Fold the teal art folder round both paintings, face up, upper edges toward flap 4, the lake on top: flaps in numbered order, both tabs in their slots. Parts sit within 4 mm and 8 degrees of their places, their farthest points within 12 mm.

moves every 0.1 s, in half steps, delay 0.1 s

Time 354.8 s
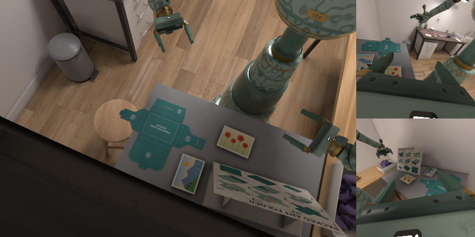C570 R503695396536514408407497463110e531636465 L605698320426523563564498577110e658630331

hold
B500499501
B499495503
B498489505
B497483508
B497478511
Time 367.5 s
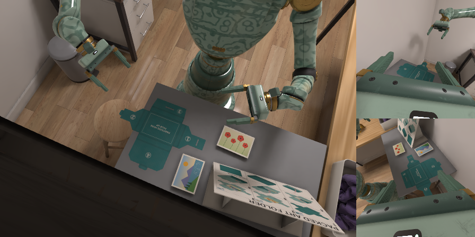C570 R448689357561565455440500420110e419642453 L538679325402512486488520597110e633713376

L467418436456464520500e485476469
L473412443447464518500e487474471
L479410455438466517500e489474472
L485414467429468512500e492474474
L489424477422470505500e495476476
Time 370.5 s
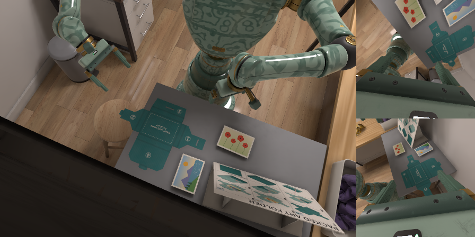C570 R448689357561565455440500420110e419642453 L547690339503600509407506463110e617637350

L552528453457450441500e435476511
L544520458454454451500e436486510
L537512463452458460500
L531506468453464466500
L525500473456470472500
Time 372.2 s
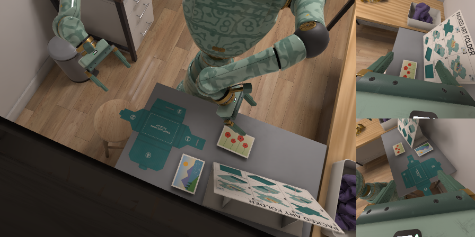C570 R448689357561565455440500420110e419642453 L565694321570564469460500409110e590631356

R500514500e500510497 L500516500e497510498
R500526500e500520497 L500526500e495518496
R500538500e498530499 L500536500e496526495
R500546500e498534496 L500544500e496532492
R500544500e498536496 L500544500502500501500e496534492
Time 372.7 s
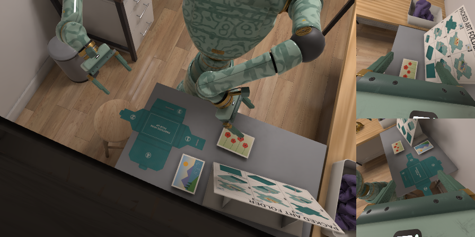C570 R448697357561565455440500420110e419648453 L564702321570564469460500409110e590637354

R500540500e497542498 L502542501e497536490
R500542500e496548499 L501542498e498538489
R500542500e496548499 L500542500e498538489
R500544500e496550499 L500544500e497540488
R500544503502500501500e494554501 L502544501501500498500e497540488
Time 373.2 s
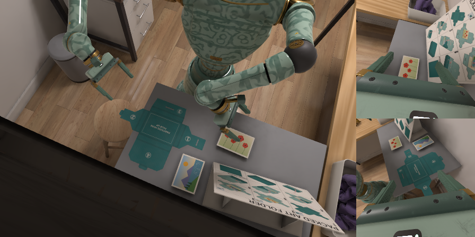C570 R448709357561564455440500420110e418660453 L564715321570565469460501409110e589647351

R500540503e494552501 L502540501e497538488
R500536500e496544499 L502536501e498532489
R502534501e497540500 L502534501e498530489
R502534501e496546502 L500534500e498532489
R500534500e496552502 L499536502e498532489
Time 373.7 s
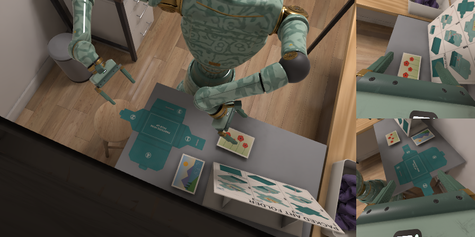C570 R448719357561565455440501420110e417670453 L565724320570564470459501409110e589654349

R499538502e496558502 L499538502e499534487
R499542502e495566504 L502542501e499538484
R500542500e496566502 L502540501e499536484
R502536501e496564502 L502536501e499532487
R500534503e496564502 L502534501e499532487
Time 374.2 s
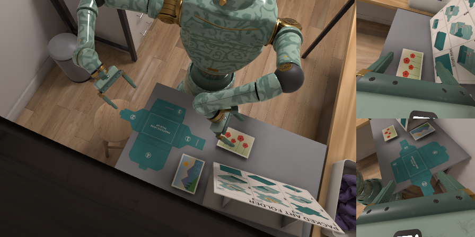C570 R448731357561565455440501420110e415690454 L564736321570564470459501409110e589665345

R499532502e496566502 L502532501e498530489
R502534501e497574500 L500534500e498530489
R502538501e498592499 L500538500e498534486
R502540501e500606497 L502540501e499536484
R502534501e502602494 L500534503e499532487
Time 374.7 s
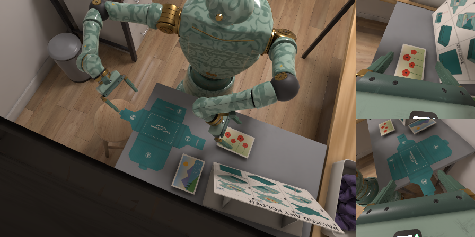C570 R448741357561565455441501420110e415713454 L564746321570564470459501409110e589674341

R500524503e502580494 L500524503497500500500e500524490
R502512504e502552497 L502512504e500514497
R502504504498500499500e500526500 Le498502496
hold
R500500503500500500500
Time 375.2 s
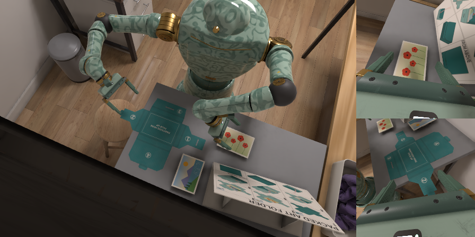C570 R448744357562564454441500420110e415725453 L565749321570564469459500409110e589677340

R500502500
hold
hold
L506508499
L510518497
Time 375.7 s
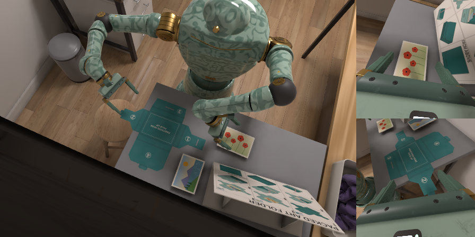C570 R448744357562564455441500420110e415725453 L565750321570564469459500409110e589677339

L516530495
L522538494
L522540494
L519538494
L511532495
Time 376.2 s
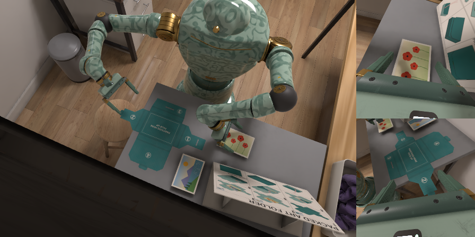C570 R448744357562564455440500420110e415725453 L570759319570564469460500409110e592684336

L507524498
L503516500
L503510500
L502506501
hold
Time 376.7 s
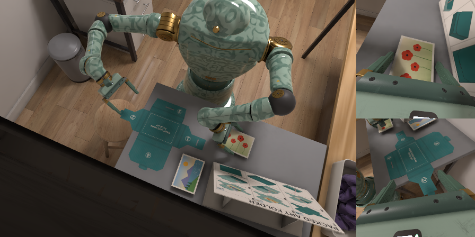C570 R448744357562564455441500420110e415725453 L571763319570564469460500409110e592687335

hold
L500498500500500500496
hold
L500498500500500500496
hold
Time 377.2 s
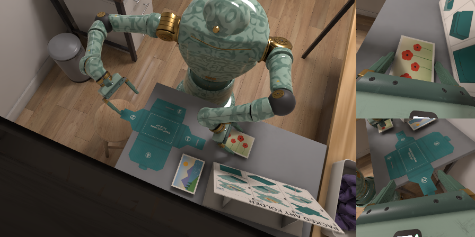C570 R448744357562564455441500420110e415725453 L571763319570564469460500409105e592687335

L500500503
hold
L502500501500500500496
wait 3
L500490500
L500480500
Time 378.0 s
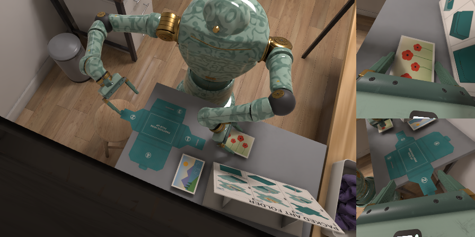C570 R448744357562564455441500420110e415725453 L571763319570564469459500409104e592686335

L494468501500506500500
L487462501500514500500
L474466501500528500500
L460476500500540500500
L452484502500548500500
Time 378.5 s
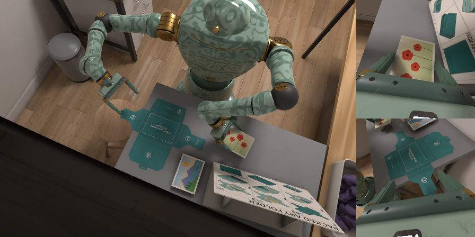C570 R448744357562564455441500420110e415725453 L565755319563564456443500418104e591679338

L447490501500552500500
L446494503499554502500
L443498503500554500500
L443500503500554500500
L445500504500554500500
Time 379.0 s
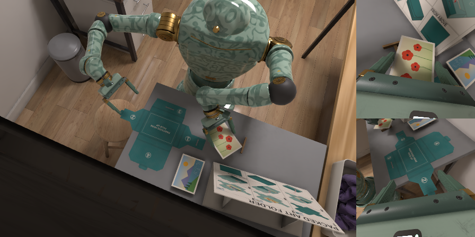C570 R448744357562564455441500420110e415725453 L550754319534564432411500455104e588676340

L445498504499554502500
L444498506500554500500
L442500507500554500500
L444500509500554500500
L443498510500554500500
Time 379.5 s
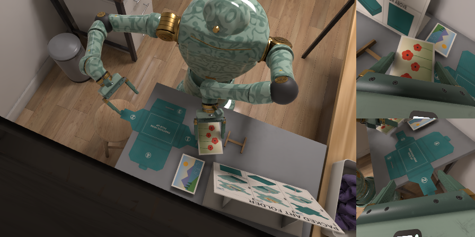C570 R448744357562564455441500420110e415725453 L535754320497564423400501504104e590676340

L443498510500554500500
L445498511502554501500
L443498513502554501500
R502498501 L443500513499554502500e529514487
L445500514499554502500
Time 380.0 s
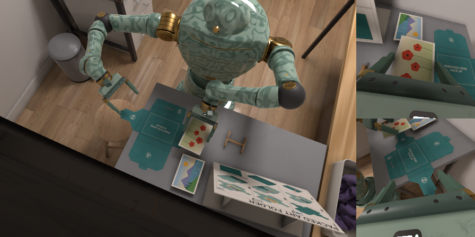C570 R448744357562564455440500420110e415725453 L519754323460564434415500552104e597679337

L447498515500554500500
L447498515500554500500
L447500515502554501500e523518489
L448500517502554501500
L448498517500554500500
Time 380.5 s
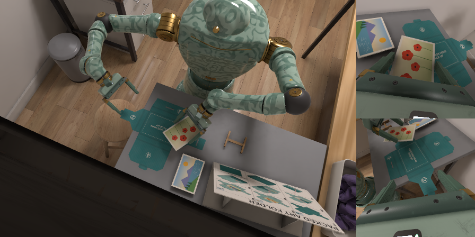C570 R448744357562564455440500420110e415726452 L505754327434564462450500587104e603684334

L450498518500554500500
L451500519501554498500e469476512
L451500519503556500500e438446534
L450498518502554501500e404430556
L451496516499552502500e391444564
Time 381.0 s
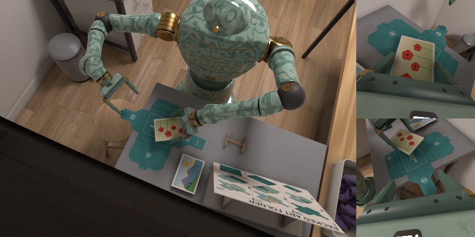C570 R448744357562564455441500420110e415725453 L493754332424564496494499600104e596679337

L457500518499552502500e404480549
L461502519499548502500e431518519
L472516514500536500500e466540492
L483524510500524500500e482542484
L491524506500512500500e491534486
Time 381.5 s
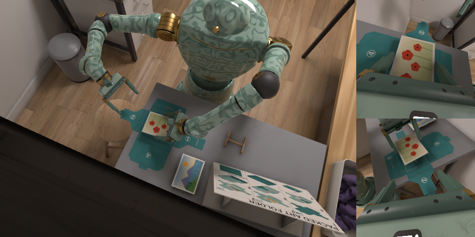C570 R448744357562564455441500420110e415725453 L482757335428564527535500594104e574678345

L498518503500504500500e493520492
L500510500e499510494
L502502501e503500500
hold
hold
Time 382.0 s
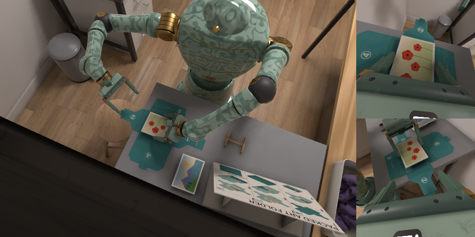C570 R448744357562564455441500420110e415725453 L482760336429564528537500593104e574681344

L500504503
L499508504
L501514506
L501520506
L500520503
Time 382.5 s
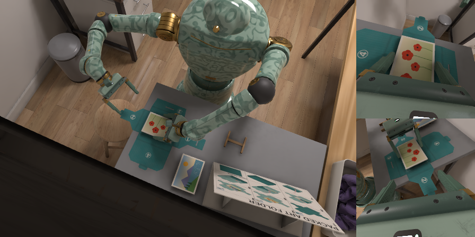C570 R448744357562564455440500420110e415725453 L482764336429564528537500593104e573683343

L500514503
L500508503
L500504503
L500502500
hold
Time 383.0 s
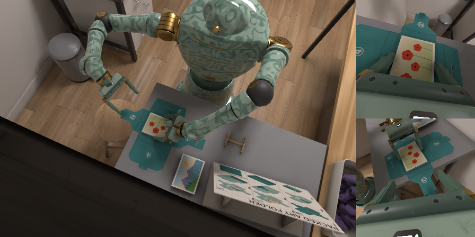C570 R448744357562564455441500420110e415725453 L482766337429564529537500593104e573685342

hold
L500500500500500500490
hold
L500498500
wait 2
L502498501499500502510
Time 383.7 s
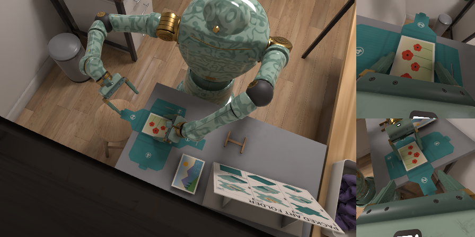C570 R448744357562564455441500420110e415725453 L482766337429564529537499593104e573685342

hold
L502498501500500500500
hold
hold
Re501514498
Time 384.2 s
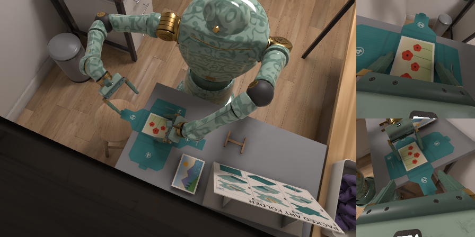C570 R448744357562564455441500420110e415725453 L482766337429564529537500593110e573685342

Re502522497
Re503526492
R508500493502504501500
R519500481503510502500
R527500473505514504500e492468487 L502496501
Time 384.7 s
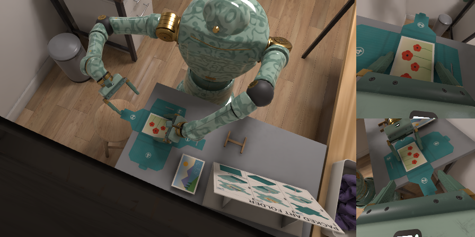C570 R450744355560565454438501422110e415727451 L482766337429564529537500593110e573685342

R531500468505514504500e490450483 L502492501
R527502470506516502500e492464477 L502490501
R526502472506518502500e498512466 L502490501
R533502462506520502500 L506484505500498500500
R551502443509528504500 L522466514500494500500
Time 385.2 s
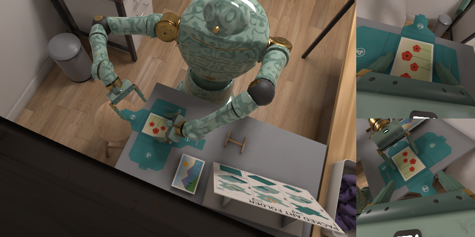C570 R458745347551570450427504432110e414726442 L482763337429564528537500593110e574683343

R568504428511536505500 L543456526498490499500
R575502421510540507500 L569460538500482497500
R575502421508542506500 L588470545500476497500
R575502421506542505500 L601474545500472497500
R575502421505542504500 L606472538501470498500
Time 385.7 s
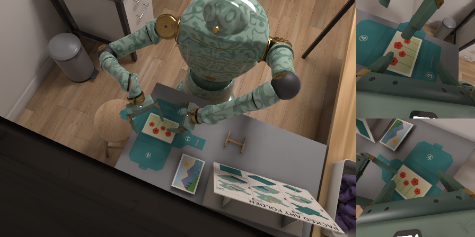C570 R478746327528577443408505461110e422737409 L501754347426566514519500598110e597671341

R575502421504542505500e560482378 L609466521500466500500e644514487
R575502421502542504500e561456386 L608460502500462500500e640516501
R576502424502542504500e565438394 L599456481500462503500e634520514
R573504424500542503500e574432403 L586462467500464503500e615518522
R574504423498542503500e586430410 L563472465502472501500e583516522
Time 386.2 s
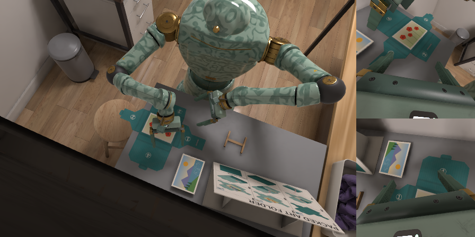C570 R498747306502579439400502499110e440725379 L528744346424564489486500599110e633676342

R572502426498540503500e599430419 L539482474502482501500e552514513
R568502428496538502500e607432432 Le522508507
R562502436494534501500e603442447 L504496495
R546502454496526502500e585458466
R529500471497516500500e557474480
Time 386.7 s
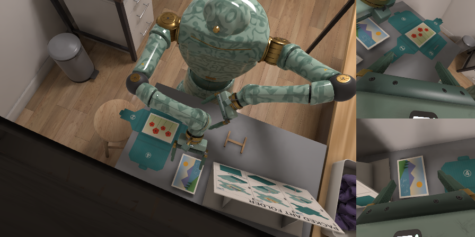C570 R515748288480577439405499531110e466709363 L533741342425564483478500598110e640677345

R514500488498508499500
hold
hold
hold
hold
R498508496
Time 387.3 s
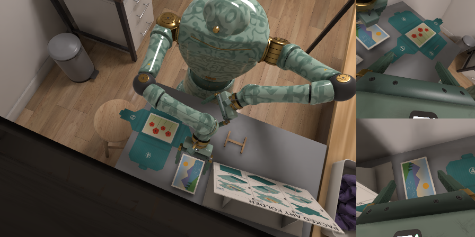C570 R517748287478577440406500534110e469707362 L533741342425564483478500598110e640677345

R498518493500498500500e503502500
R497532488e504504498
R497540483500498500500e507508498
R495544484e507510498
R495538486500498500500e506504499
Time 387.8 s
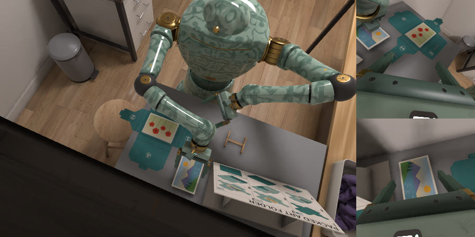C570 R516757283479577440406500533110e471709361 L533741342425564483478500598110e640677345

R498530493e504504498
R501524496e507504498
R501516498e503500500
R500510500e502498501
Re500498500
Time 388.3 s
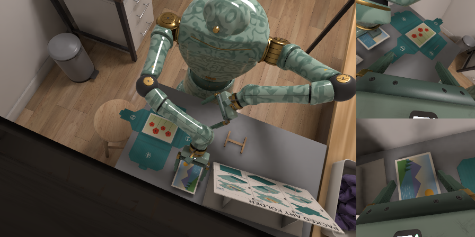C570 R516763281479577439405500532110e472710361 L533741342425564483478500598110e640677345

hold
hold
R499498502500500500496
hold
R500498500500500500496
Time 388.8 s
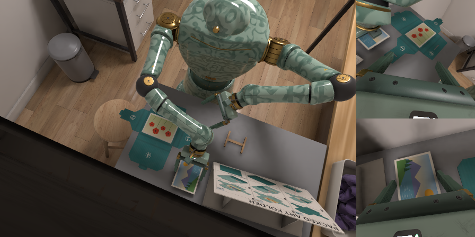C570 R516763281479577439405500532106e472709361 L533741342425564483478500598110e640677345

hold
R502498501
hold
R500498503500500500496
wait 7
R500488503
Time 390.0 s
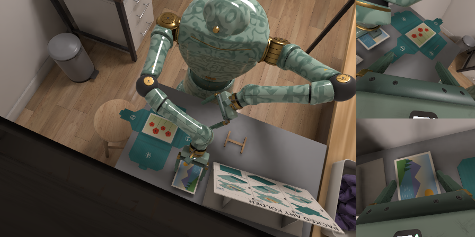C570 R516763282479577440405500532104e472709361 L533741342425564483478500598110e640677345

R500476503500498500500e498476503
R496464509498492499500e484462508
R490460517500486500500e464466516
R480466535500472500500e434476526
R472478549500460500500
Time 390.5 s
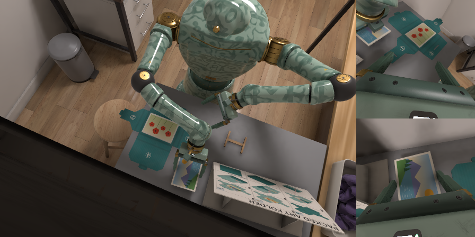C570 R514756284484577438403500524104e468703363 L533741342425564483478500598110e640677345

R465486558501450498500
R463494564503446500500
R463500567500444500500
R465500568500444500500
R464500570501444498500
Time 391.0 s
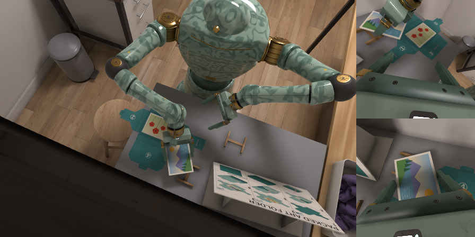C570 R504754302517577438404500473104e437704381 L533741342425564483478500598110e640677345

R462502572503444500500
R462500572502444501500
R462500572500444500500
R461500573501444498500
R460500572501444498500
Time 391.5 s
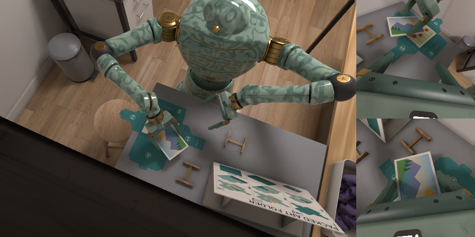C570 R494754319543577452425500433104e424707398 L533741342425564483478500598110e640677345

R461502570501446498500
R466506567501450498500
R474516553500460500500
R481524536500474500500
R490526517502486501500
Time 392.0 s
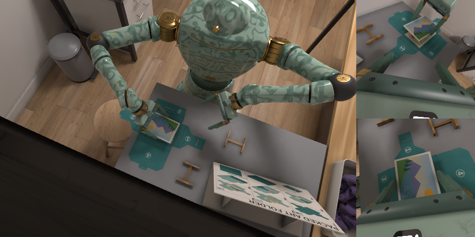C570 R485757335559576474461500408104e416711413 L533741342425564483478500598110e640677345

R495520506
R500510503
R500502500
hold
hold
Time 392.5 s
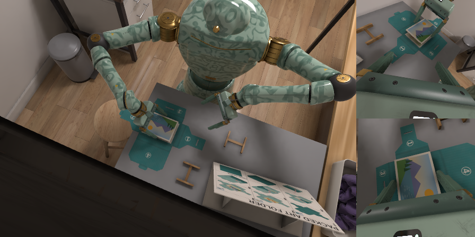C570 R484760336560577476463500407104e416712413 L533741342425564483478500598110e640677345

R502504501
R504508501
R506512499
R507516498
R504516498
